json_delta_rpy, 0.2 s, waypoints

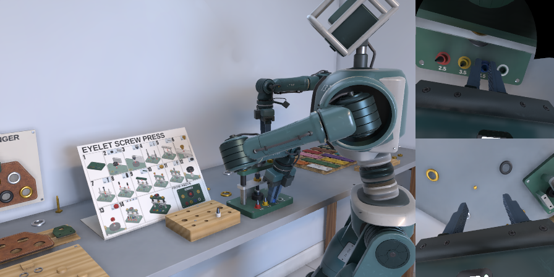R 351 -341 195, -1 -1 -100, -38 92 0, 67. L 286 -69 36, 27 -19 -95, -57 -82 0, 15. Base. Camera 134 1192 540, 28 -93 -22, -96 -29 -3

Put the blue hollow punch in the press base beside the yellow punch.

{"right": {"position": {"x": -0.1, "y": 0.0, "z": 0.1}}, "left": {"position": {"x": 0.1, "y": 0.1, "z": -0.9}, "rotation": {"roll": 0.0, "pitch": 0.1, "yaw": 0.0}, "grip": 0.23}, "base": {"forward": -0.1, "left": -0.1, "turn_left": 0.0}}
